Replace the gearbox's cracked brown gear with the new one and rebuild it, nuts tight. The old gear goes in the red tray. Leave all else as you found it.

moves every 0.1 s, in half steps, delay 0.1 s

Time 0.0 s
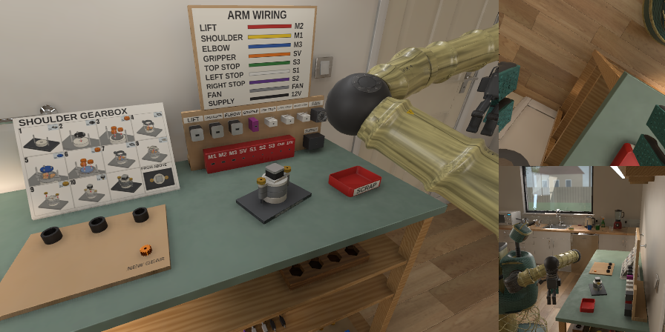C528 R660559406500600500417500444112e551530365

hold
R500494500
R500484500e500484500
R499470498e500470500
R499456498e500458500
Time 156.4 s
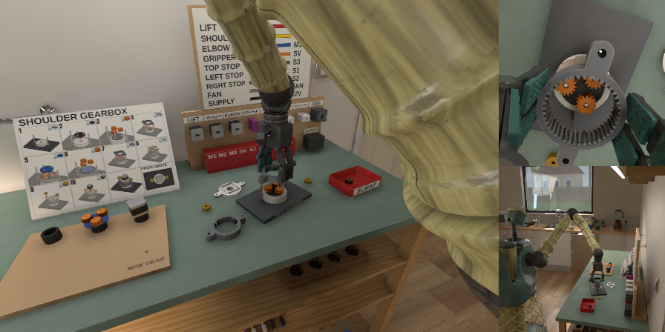C528 R516585401500600500437500578073e482455312

R501510497
R502510499
R500510500
R500510500
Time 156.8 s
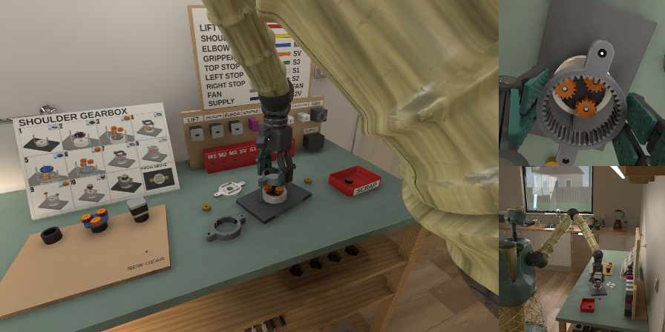C528 R516587401500600500437500578073e482456313

R502510499
R502510499
R499508498
R499508498
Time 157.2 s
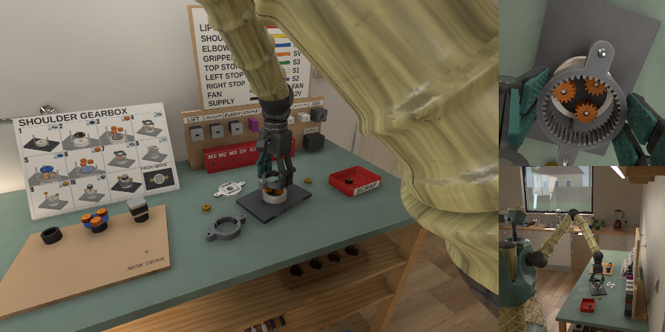C528 R516590401500600500437500578073e481457315

R501510497
R502510499
R500510500
R500510500
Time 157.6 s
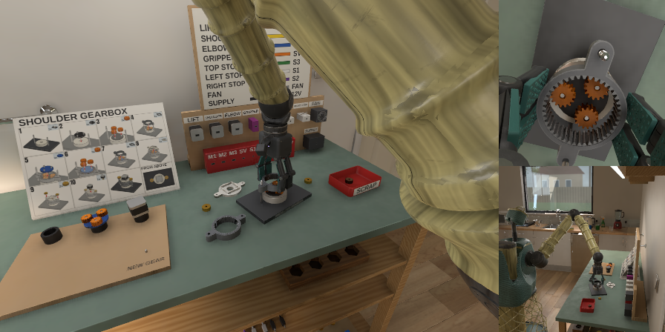C528 R516592401500600500437500578073e481457316

R501510497
R501510497
R502510499
R500510500
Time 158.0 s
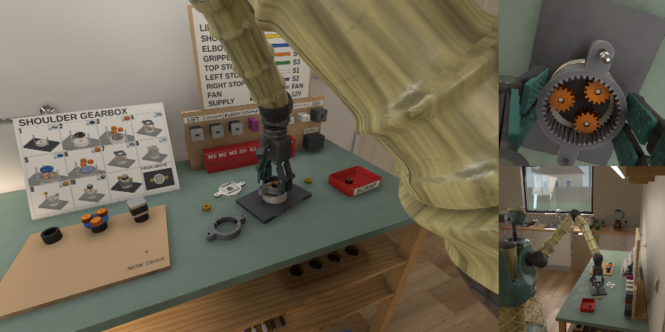C528 R516595401500600500437500578073e481458318

R499510498
R501510497
R501508497
hold
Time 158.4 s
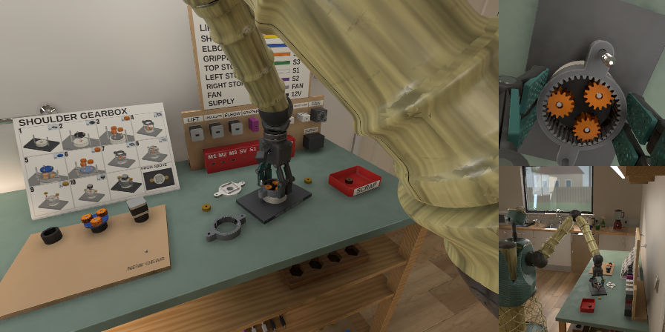C528 R516597401500600500437500578073e481459320

hold
R500502500498500501519
hold
hold
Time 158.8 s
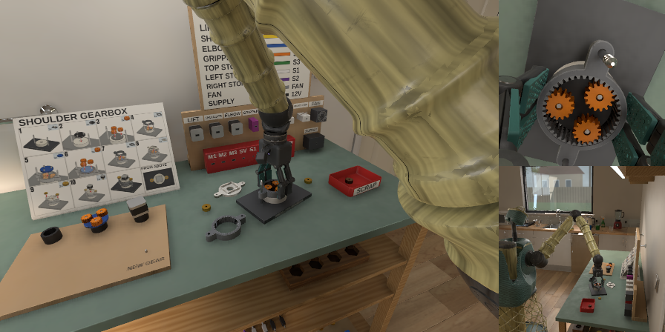C528 R516598401500600500437500578084e482459321

hold
R501498497
hold
hold
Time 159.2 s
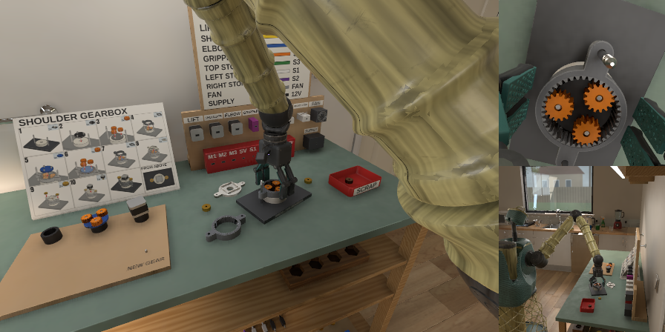C528 R516598401500600499437500578092e482459321

hold
R502476499
R502450499
R500422500
R495410499502500499474
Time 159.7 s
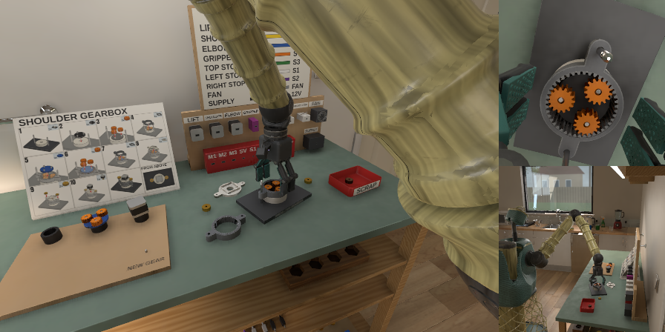C528 R516593401500600499437500578092e482457317

R467422492500504500500
R436446483500508500500
R411474477500512500500
R399492472500512500500
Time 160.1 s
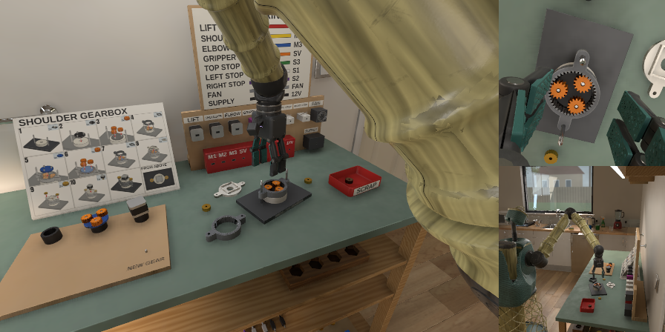C528 R509577399500600500440500580066e479455303

R395498473500514500500
R394500471498514501500
R394500471498512501500e464538445
R395500473499512503500
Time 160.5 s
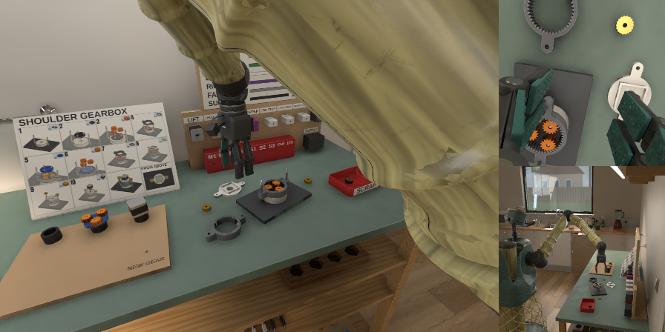C528 R487576393501600500448500585066e471462289

R394500471501514502500
R395498473501514502500
R394498471499512503500
R395500473499512503500
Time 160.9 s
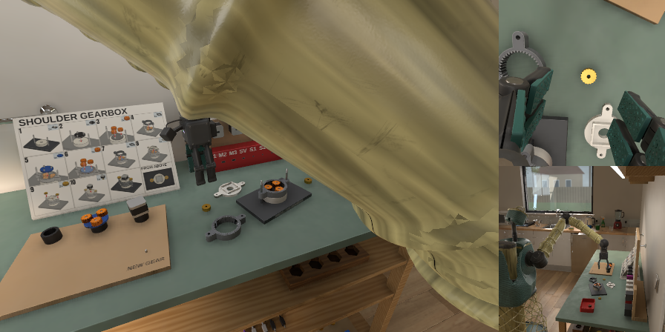C528 R461576387500600501458500591066e462473275

R395500473498514501500
R394498471498514501500
R395498473501512502500
R396498474501512502500e479540477
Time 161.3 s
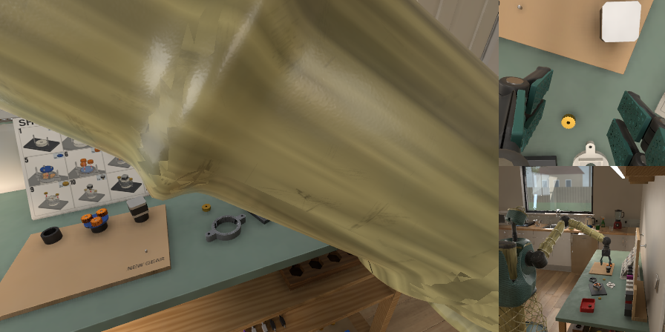C528 R437576380501600500467501594066e458481269

R396500472499514503500e480540482
R395500473499514503500
R396498474499512503500
R403500475501512502500
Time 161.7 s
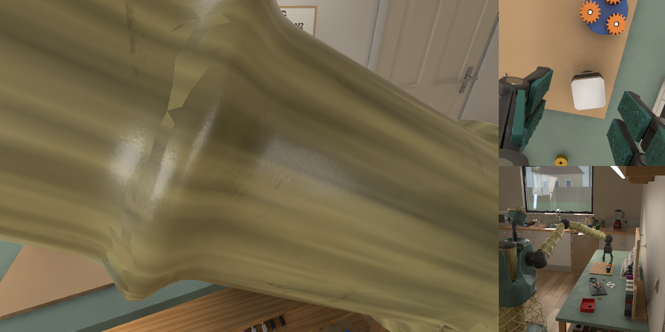C528 R417576375501600500476500597066e454488266

R419514479501512502500
R437528485499508503500
R463532492499504503500
R486528497
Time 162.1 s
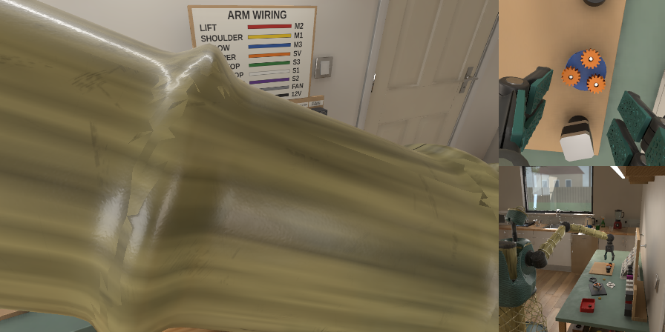C528 R398580370501600500484500599066e450497266

R499518498
R502510499
hold
hold
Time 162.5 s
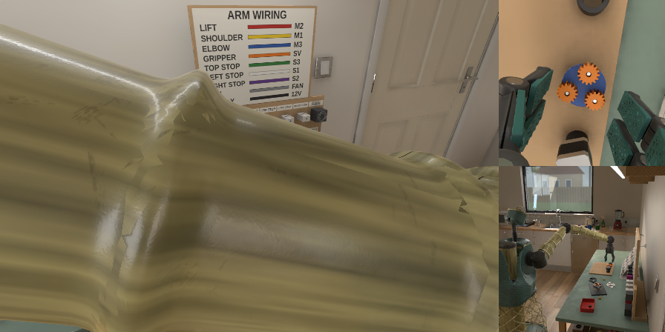C528 R397584370500600500484500599066e449498266

hold
R500498500
R500504500
R500524500
R500544500
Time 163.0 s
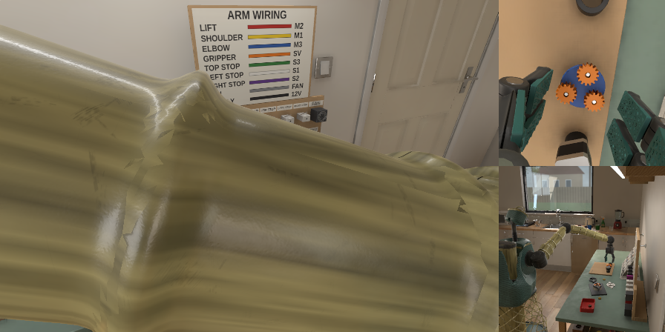C528 R397585370500600500484500599066e449499267

R499548498
R500540500
R502524499
R503514498
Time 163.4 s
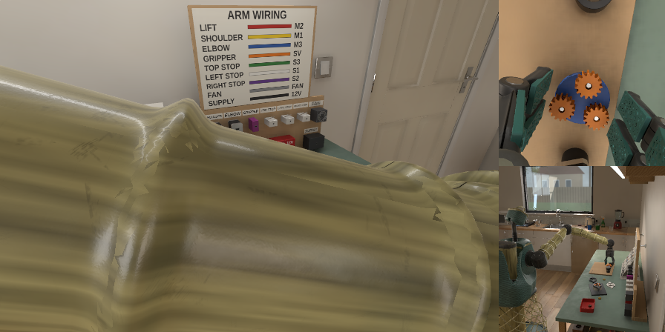C528 R397594370500600500484500599066e448502267

hold
hold
R500498500500500500478
hold
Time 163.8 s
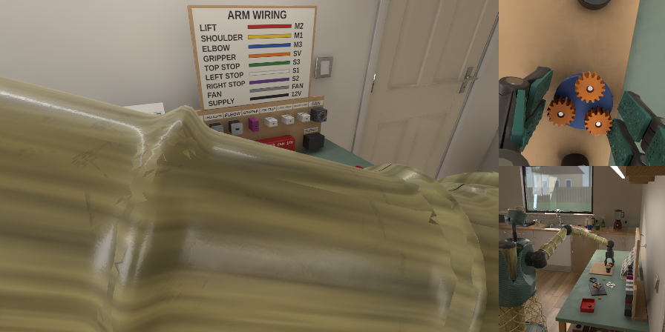C528 R397596370500600500484500599066e447503267

hold
hold
hold
hold
hold
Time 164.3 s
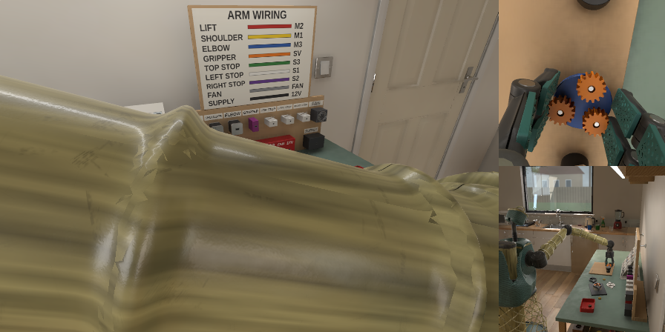C528 R397596370500600500484500599053e447503267

hold
hold
hold
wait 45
R500474500
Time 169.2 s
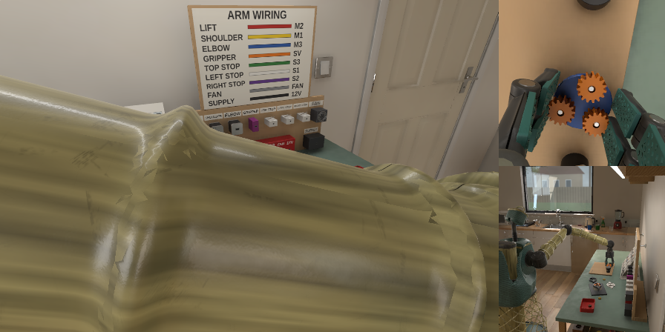C528 R397596370500600500484500599053e447503267

R502446499
R514418501
R532408506
R560426515
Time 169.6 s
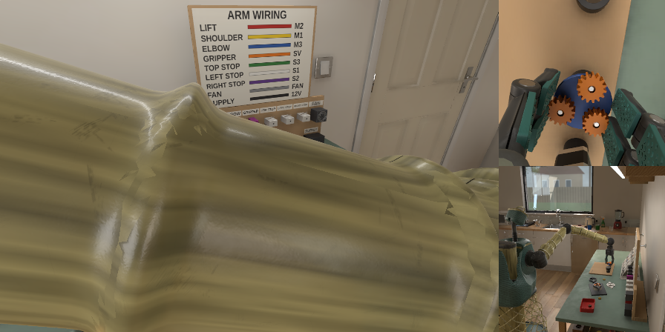C528 R399583371500600500484500599053e451495266

R588452521
R603478527
R608492528e513474502
R610500527
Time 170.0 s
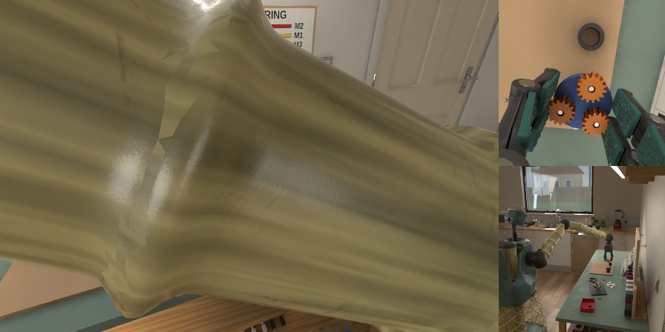C528 R418574376499600500484500599053e455486266

R610502527
R611500529
R611500529
R610500527
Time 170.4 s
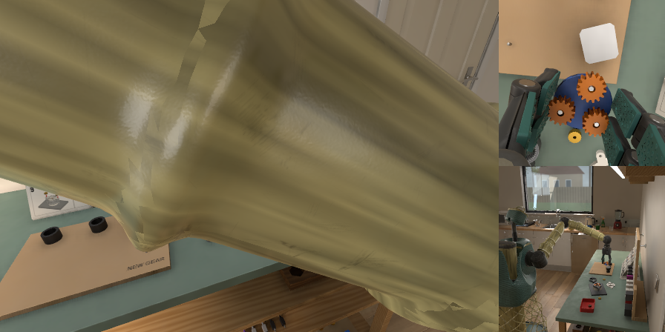C528 R442575382499600500484500599053e459479270

R610500527
R611500529
R611500529
R610500527e513480541
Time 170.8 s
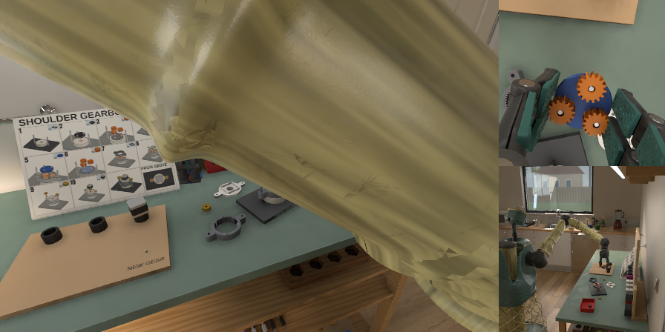C528 R462575387499600500484500599053e462474276

R610500527501502497500
R610500527
R611500529
R611500529
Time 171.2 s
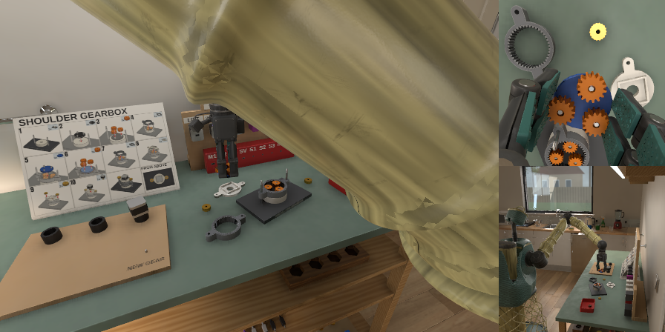C528 R486575393499600500485500599053e466468286

R608500528
R600502526
R586506523
R558514514
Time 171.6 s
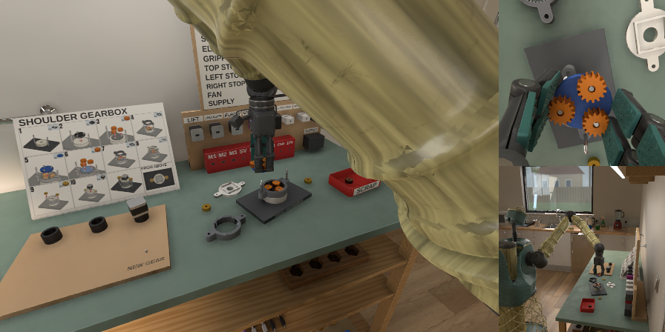C528 R511575400499600500485500599053e473462303

R529522506
R510520501
R503512501
hold
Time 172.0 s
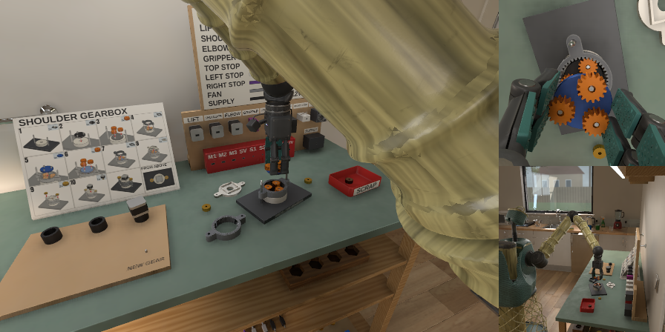C528 R517579401500600500485500599053e474462307

hold
R499500498
hold
hold
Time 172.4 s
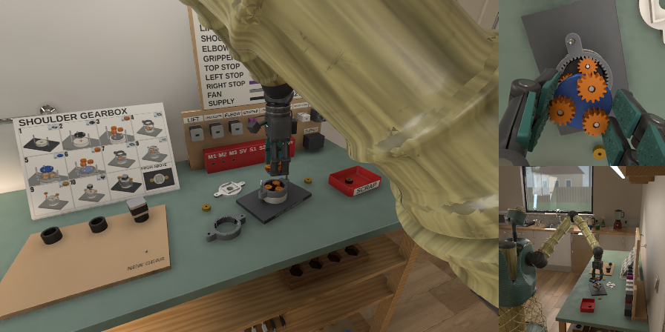C528 R517580401500600500485500599053e474462307

R502498499
hold
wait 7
R497506499500492500500
R495516499500484500500
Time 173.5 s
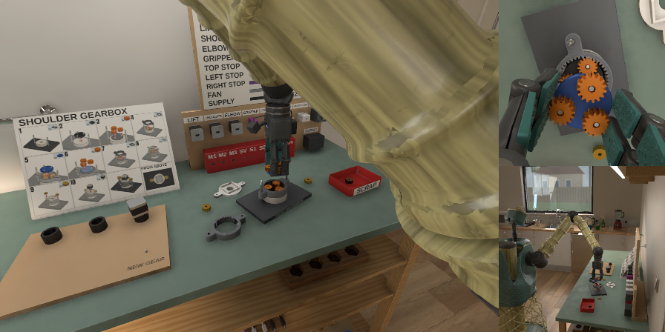C528 R517580401500600500484500599053e474462308

R496528498500488500500
R499538498
R499538498
R499534498
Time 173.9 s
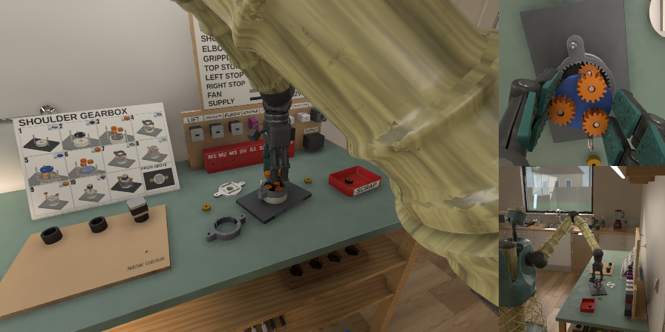C528 R516587401500600500477500597053e474463312

R502526499
R502516499
R501508497
R501504497
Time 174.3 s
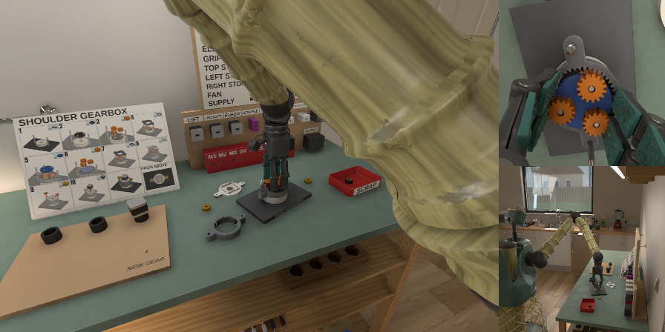C528 R516592401500600500477500597053e474464314

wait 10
R499502498
hold
R498500497
hold
